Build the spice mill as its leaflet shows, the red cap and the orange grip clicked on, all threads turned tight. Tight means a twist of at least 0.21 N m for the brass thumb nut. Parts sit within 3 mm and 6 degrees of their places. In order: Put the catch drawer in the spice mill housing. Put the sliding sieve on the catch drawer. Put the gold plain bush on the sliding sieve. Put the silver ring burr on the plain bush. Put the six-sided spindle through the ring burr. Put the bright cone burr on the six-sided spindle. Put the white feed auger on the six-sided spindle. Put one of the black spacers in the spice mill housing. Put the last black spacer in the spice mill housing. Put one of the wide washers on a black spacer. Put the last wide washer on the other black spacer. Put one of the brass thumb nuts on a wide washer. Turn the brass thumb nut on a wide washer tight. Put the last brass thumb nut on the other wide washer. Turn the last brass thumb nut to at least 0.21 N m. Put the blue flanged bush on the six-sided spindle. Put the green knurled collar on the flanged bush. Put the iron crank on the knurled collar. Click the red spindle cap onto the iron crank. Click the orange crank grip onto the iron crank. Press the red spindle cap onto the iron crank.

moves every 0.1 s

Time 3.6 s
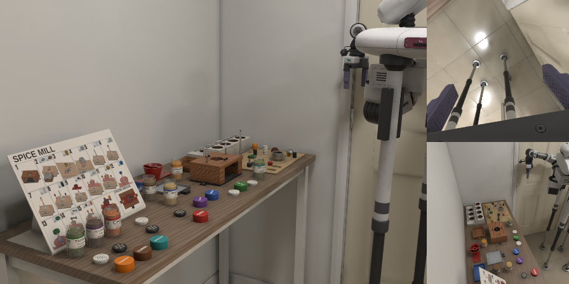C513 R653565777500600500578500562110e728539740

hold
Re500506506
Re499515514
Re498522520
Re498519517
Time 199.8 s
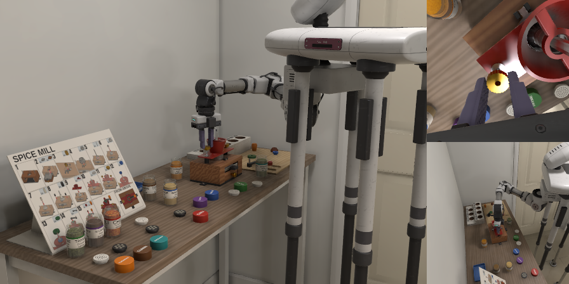C513 R495617725500600501583499556027e566563779

R501502501
R501504501
R501506500
R500506500
R500506500
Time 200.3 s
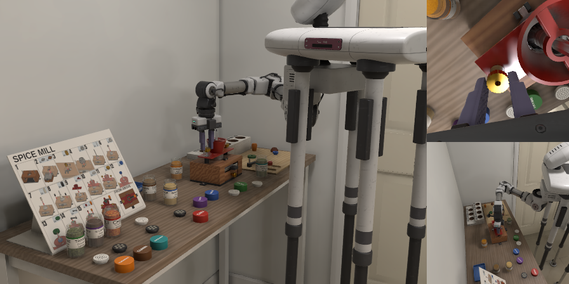C513 R495619725500600501583499555027e566564779

R500505500499500500500
R500506500
R500506500
R500506500
R500505500
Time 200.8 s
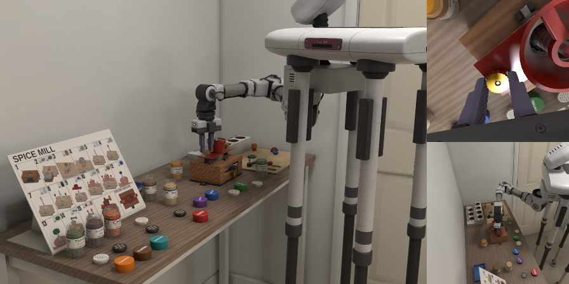C513 R495622725500600500583500555027e566565780

hold
R500499500
hold
hold
hold
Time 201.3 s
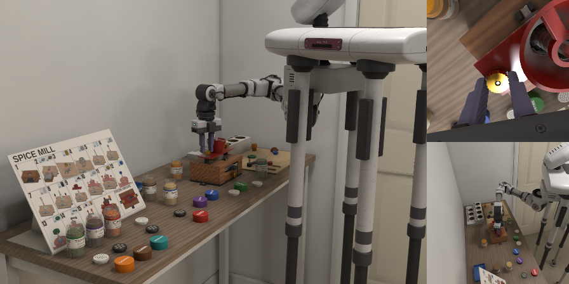C513 R495622725500600500583500555027e566565780

hold
hold
R500499500500522500500
R500499500501543500500
R500499500501555500500
R500499500500555500500
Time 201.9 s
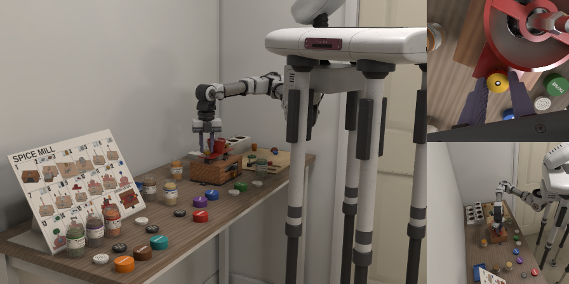C513 R495622725500600501600500502027e566562779

R500499500500556500500
R500499500500556500500
R500499500500555500500
R500499500500555500500e501490498
R500499500500556500500
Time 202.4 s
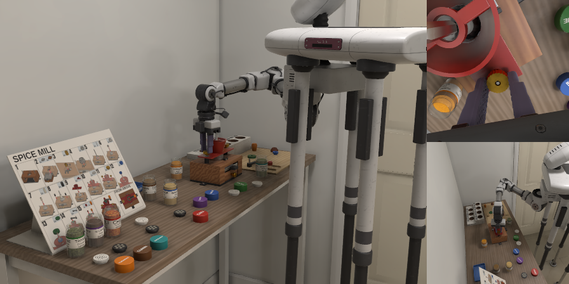C513 R495622725500600500559500419027e567556778

R500499500500556500500
R500499500500556499500
R500499500500555499500
R500499500500555500500
R500499500500556500500e501490496
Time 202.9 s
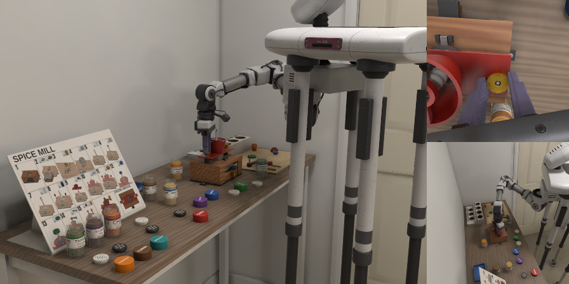C513 R495622725500600499467499406027e568549776

R500499500500556500500e500503500
R500499500500556500500e501503501
R500499500500555500500
R500499500500555499500e499501500
R500499500500556499500e499504501
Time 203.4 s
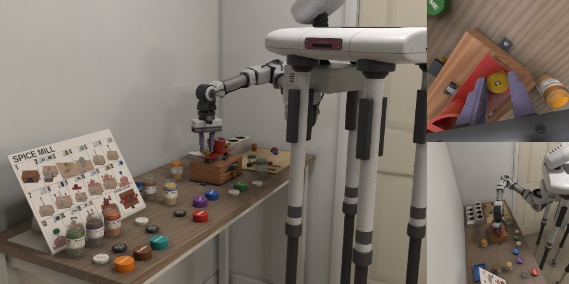C513 R495622725500600499403500474027e568548776

R500499500500556500500
R500499500501556500500
R500499500501552499510e499484494
R500499500500535499505
R500499500500512500500
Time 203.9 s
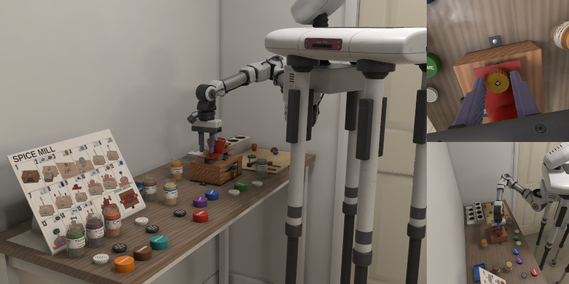C513 R495622725500600500413500549032e568544774

R500500500500482500500
R500501500500457500500
R500501500500444500500
R500500500500441500500
R500499500500442500500
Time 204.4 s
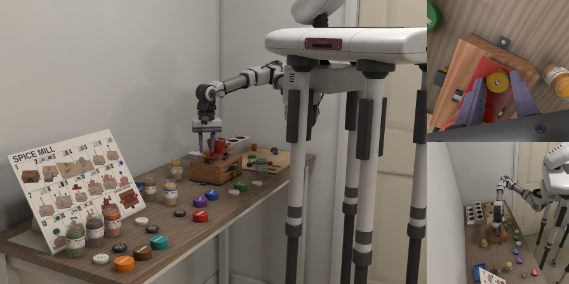C513 R495622725500600500403500475032e568549776

R500500500500442500500e499520506
R501500500500442500500
R500500500500441500500
R500500500500441501500
R500500500500442500500
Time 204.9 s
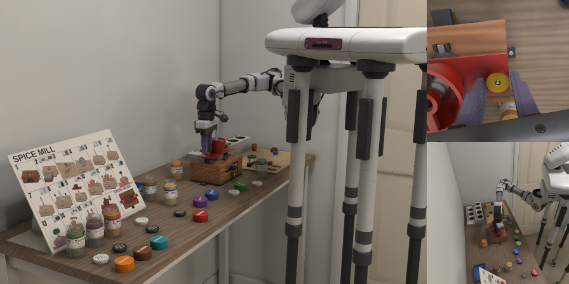C513 R495622725500600500471500404032e567558778

R500500500500442500500
R500500500500442500500
R500501500499441500500
R500500500499441500500
R500500500500442500500
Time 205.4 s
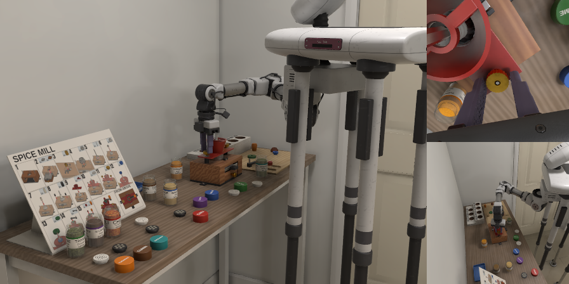C513 R495622725501600499566499425032e567563779

R500500501500442501500
R500500500500442500500
R500500500499442500500e498514501
R500500500500441500500
R500500500500441500500
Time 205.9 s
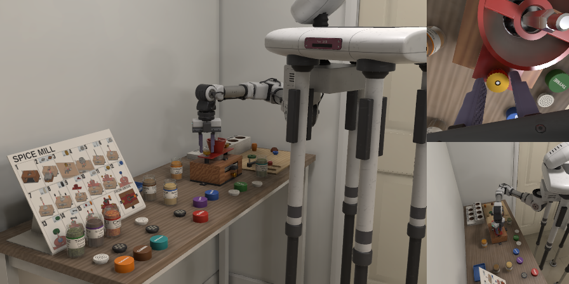C513 R495622725500600500599500516032e566569780

R500500500500442500500
R500500500500442500500
R500500500500442500500
R500500500500441500500
R500500500500441500500
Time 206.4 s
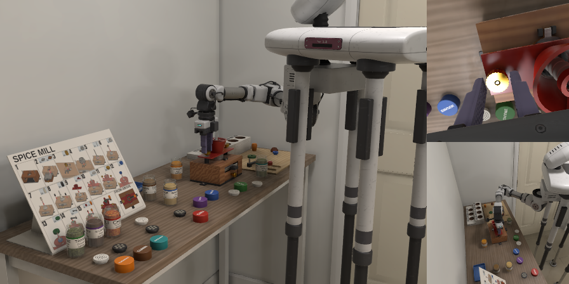C513 R495622725500600501538499592032e565573780

R500500500500442500500
R500500500500442500500e498511500
R500500500500445500468
R500501500500465500500
hold
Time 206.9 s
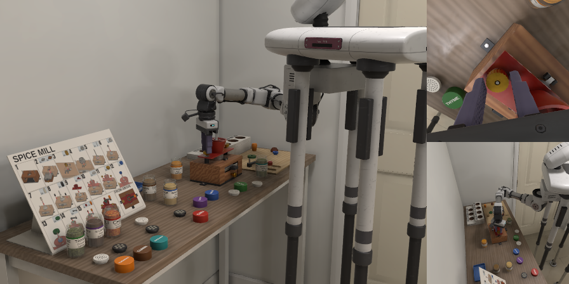C513 R495622725500600501459499591032e565577780

R500500500
hold
hold
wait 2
R500499501500523500500
R500500501500545500500
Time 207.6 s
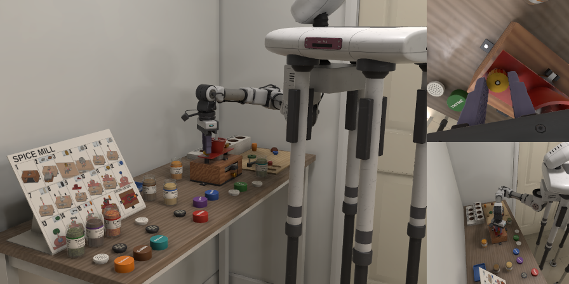C513 R495622725500600500478500597027e565576780

R500500501500557500500
R500500501500558500500
R500500501500559499500
R500500501500559499500
R500500501500558500500e500494500
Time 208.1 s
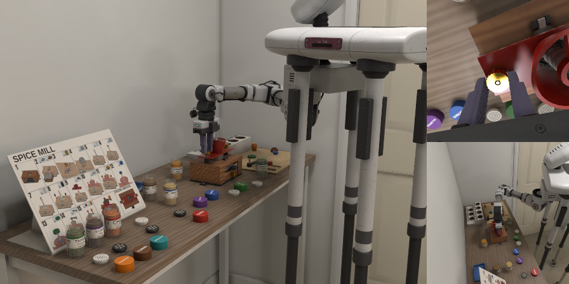C513 R495622725501600500570500572027e565572780

R500500501501558500500
R500500501501559500500
R500500501500559500500
R500500501500559499500
R500500501500559499500
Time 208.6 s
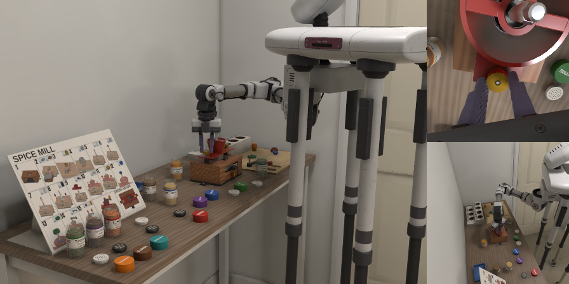C513 R495622725500600499598499479027e566568780

R500500501501559499500e502491500
R500499501501558499500
R500499501500558499500
R500500501500558500500
R500500501500558500500
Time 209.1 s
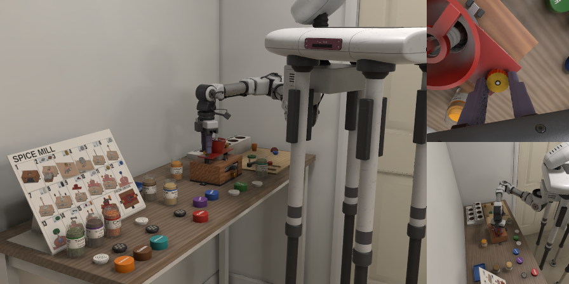C513 R495622725500600499535499406027e567563779

R500500500500558500500e501489498
R500500500500558499500
R500500500500558499500
R500500500500558499500
R500500500501558500500e502487498
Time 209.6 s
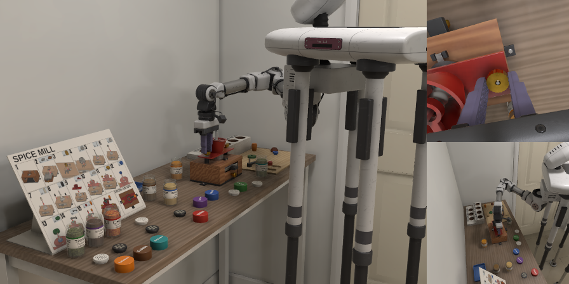C513 R495622725499600499439499421027e568557778

R500500500501558500500
R500500500500558500500
R500500500500558499500
R500500500500558499500
R500500500500558499500e499485495
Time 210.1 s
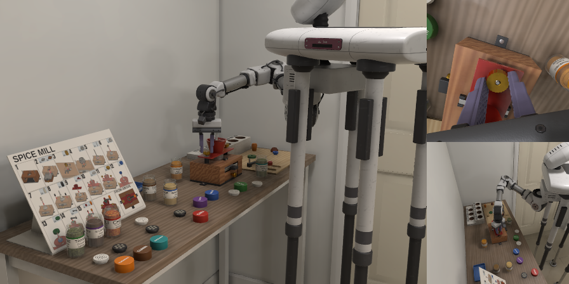C513 R495622725499600500400499509027e568549776

R500500500500554500510
R500500500500536500505
R500500500500513499500
R500500500500482499500
R500500500500457500500
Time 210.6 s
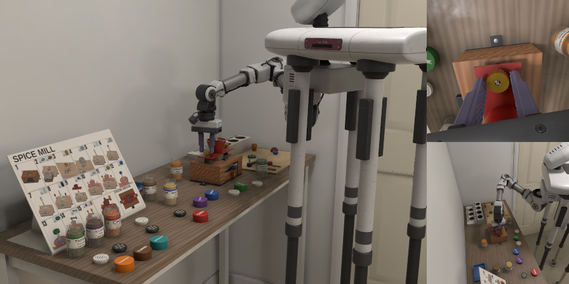C513 R495622725500600500406500533032e568546775

R500500500500444501500
R500500500500442501500
R500500500500442500500e499518505
R500500500500441500500
R500500500500441500500
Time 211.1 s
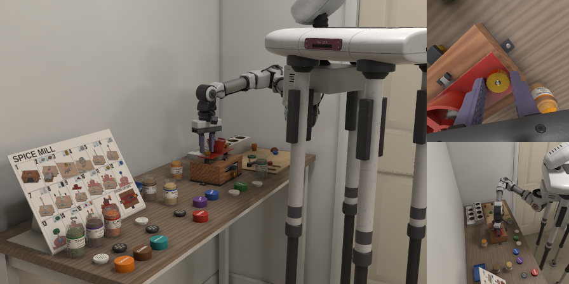C513 R495622725499600499422499437032e568554778

R500499500500442500500
R500500500500442500500
R500500500500442501500
R500500500500441501500
R500500500500441500500
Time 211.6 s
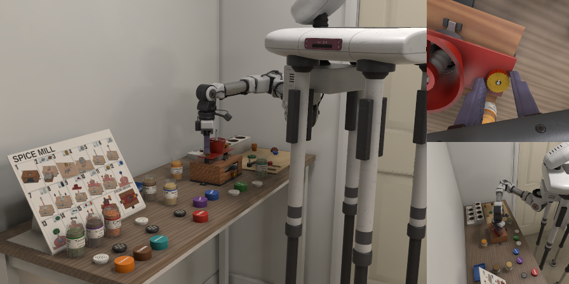C513 R495622725500600499513499401032e568560779

R500500500500442500500
R500500500500442500500e498514502
R500500500500442500500
R500500500500441500500
R500500500500442500500
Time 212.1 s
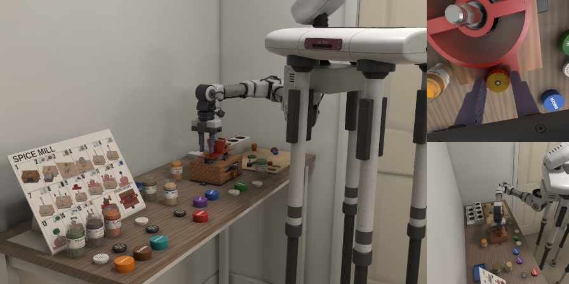C513 R495622725500600500591499458032e566566780

R500500500499442500500
R500501500499442500500
R500501501500441500500
R500500501500441500500
R500500500500442500500
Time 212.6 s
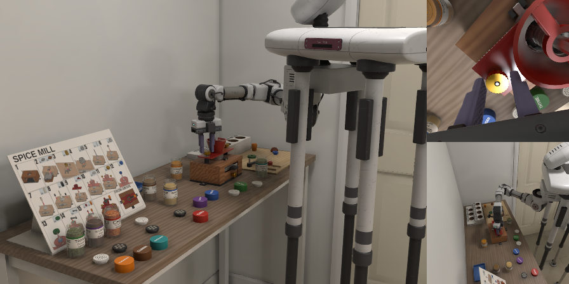C513 R495622725501600500583499555032e566571780

R500500500500442500500
R500500500500441500500
R500500500500441500500e498509500
R500500500500442500500
R500500500500442500500
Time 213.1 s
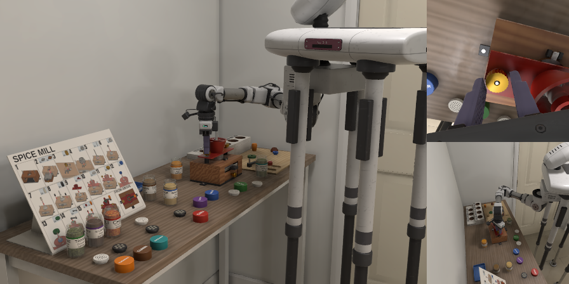C513 R495622725501600501497499600032e565575780

R500500500500446500468
R500500500500465500500
hold
hold
hold
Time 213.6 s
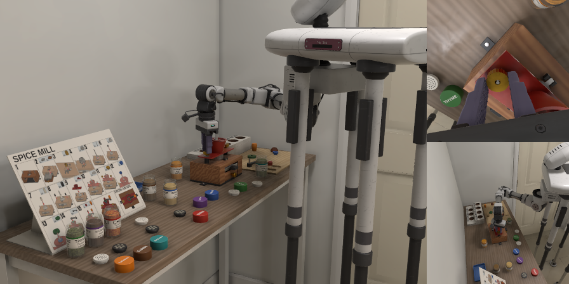C513 R495622725501600501457499590027e565576780

R499500501
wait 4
R499500501500523500500
R499500501500546500500e502497501
R499500501500558500500
R499500501500559500500
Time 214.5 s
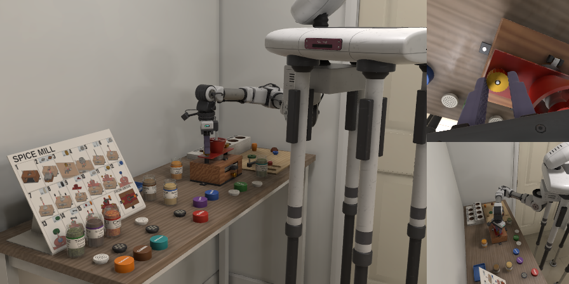C513 R495622725501600500505499600027e565575780

R499500501501559500500
R499500501501559500500e500495500
R499500501501559500500
R499500501501559500500
R500500501501560500500
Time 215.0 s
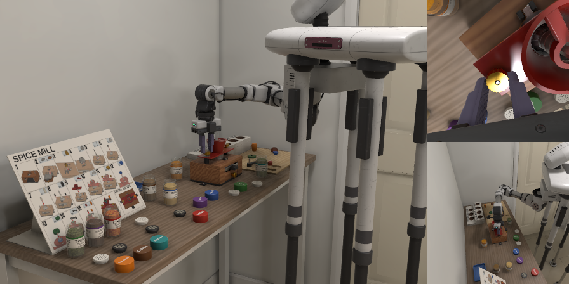C513 R495622725501600499587499549027e565572780

R500500501501560500500
R500500501501559500500
R500500501500559500500
R500500501500559499500
R500500501500559499500e501493499
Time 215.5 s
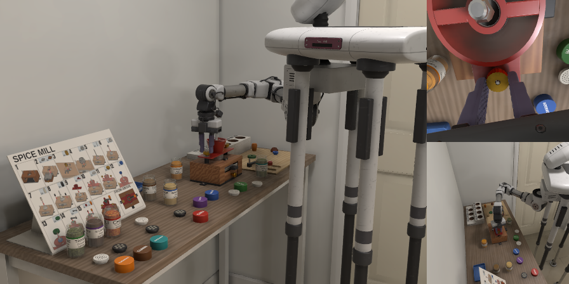C513 R495622725500600499588499452027e567567780

R500500501501558499500
R500500501500558499500
R500500501500558500500
R500500501500559500500
R500500501501558499500
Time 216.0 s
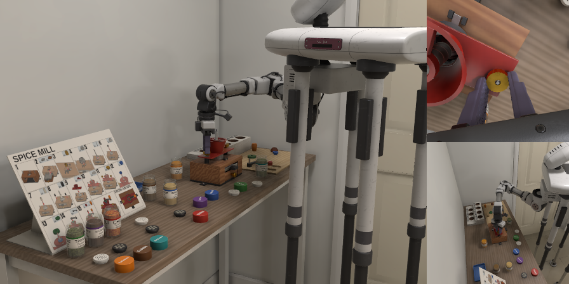C513 R495622725499600499505499400027e568562779

R500500501500558499500e501488498
R500500501500558500500
R500500501501558500500
R500500500501558500500
R500500500500558499500e498487496
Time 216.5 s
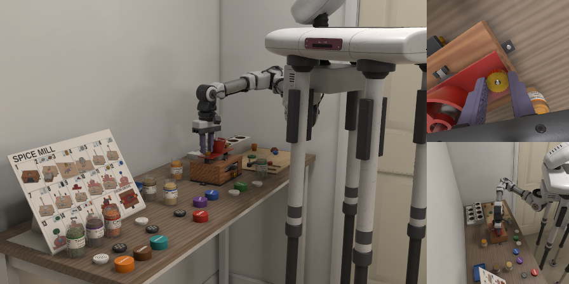C513 R495622725499600500418499442027e568554778

R500500500500558499500
R500500500500558499500
R500500500501558500500
R500500500501555500510e499485495
R500500500500537499505
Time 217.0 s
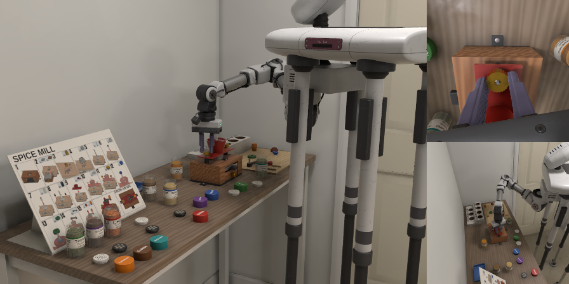C513 R495623725499600501407499537027e568547775

R499500500500513500500
R499500500500481500500
R499500500500457500500
R500500500500444500500
R500500501500442500500
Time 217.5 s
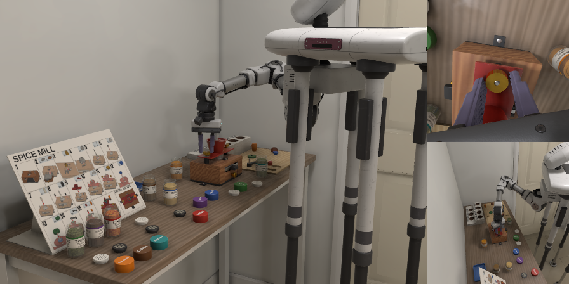C513 R495622725499600501400499504032e568550776

R500500500500442500500
R500500500500442500500
R500500500500441500500e500519505
R500500500500441500500
R500501500499442500500
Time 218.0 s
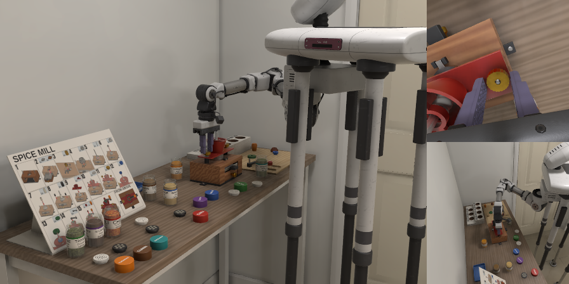C513 R495622725499600500444500417032e568558779

R500500500499442500500
R500500500500442500500
R500500500500441501500
R500500500500441501500
R501500500500442500500
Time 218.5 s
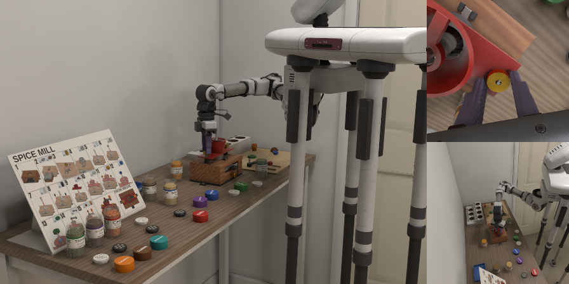C513 R495623725500600499541499409032e567564780

R500500500500442500500
R500501500500442500500
R500500500500442500500
R500500500500441500500
R500500500500441500500
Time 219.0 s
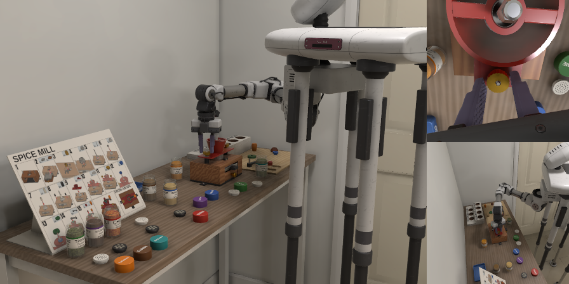C513 R495623725501600500599499487032e566568780

R500500500500442500500e498513501
R500500500500442500500
R500500500500442500500
R500500501500441500500
R500500500500441500500
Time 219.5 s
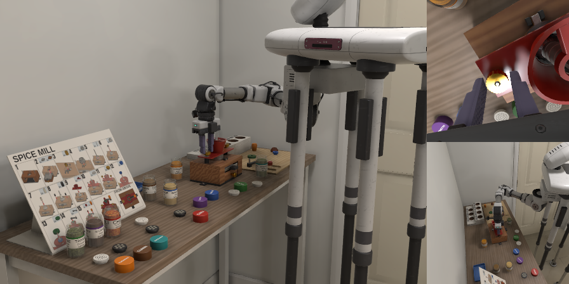C513 R495623725501600500563499577032e565573780

R500500500500442500500
R500500500500442500500
R500500500500442500500
R500501500500445500468
R500501500500465500500
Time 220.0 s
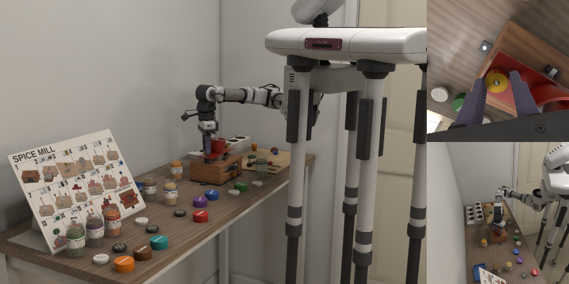C513 R495623725500600501469499595032e565576780

R500500500
hold
hold
hold
hold
hold
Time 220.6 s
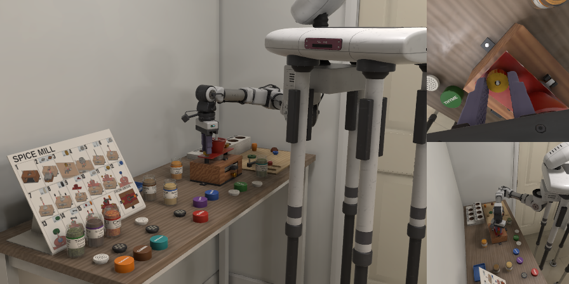C513 R495623725500600501458500591027e565576780

R499500501500523500500
R499500501500546500500e500498500
R499500501500558500500
R499500501501559500500
R499500501501559500500
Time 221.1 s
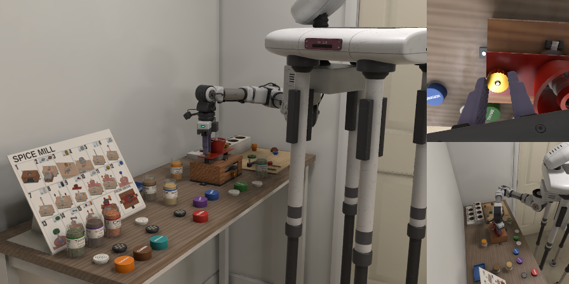C513 R495623725501600500535499594027e565575780

R499500501501559500500
R499500501500559500500e502493500
R500500501500559500500
R500500501501560500500e501495500
R500500501501560500500
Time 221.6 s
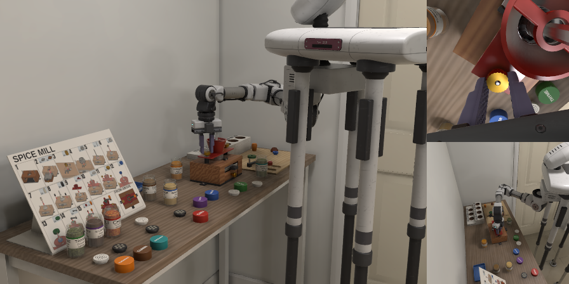C513 R495623725500600500598500520027e566571780

R500500501500559499500
R500500501500558499500
R500500501500558499500
R500500501501559499500
R500500501501559499500
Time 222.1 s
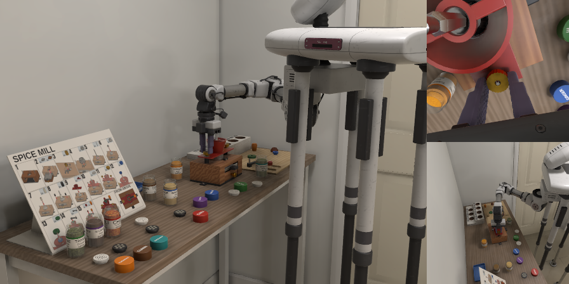C513 R495623725500600499569499427027e567566780

R500500501500558499500e501492499
R500500501500558500500
R500500501500558500500
R500500501500558500500
R500500501500558500500
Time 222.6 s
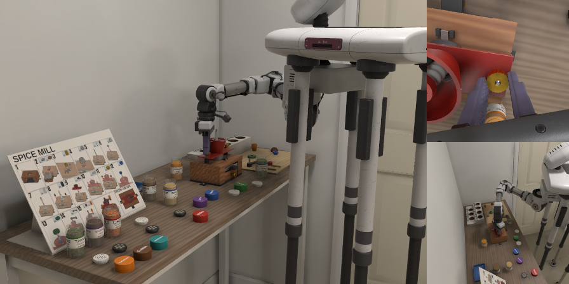C513 R495623725499600499475499403027e568561779

R500500501500558499500e501488498
R500500501500558499500
R500500501501558499500
R500500501501559500500e499486496
R500500501501559500500
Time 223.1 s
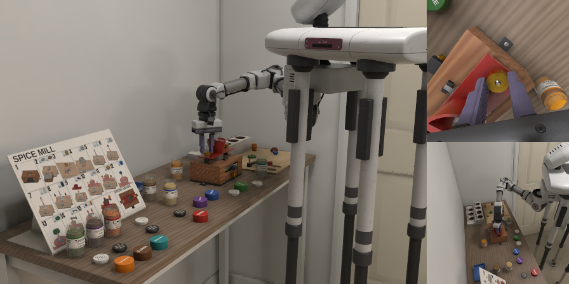C513 R495623725499600500405499470027e568554778

R500500501500558500500
R500500501500558499500
R500500501500554499510
R499500501501537499506
R499500501501513500500
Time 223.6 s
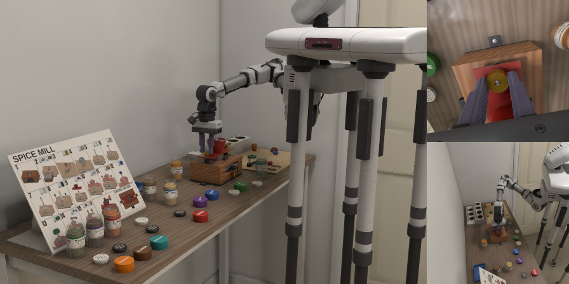C513 R495623725500600501413499549027e568547775

R499500501500482500500e499508502
R499500501500458500500
R500500500500446500500
R500500499500444500500
R500500499500444500500
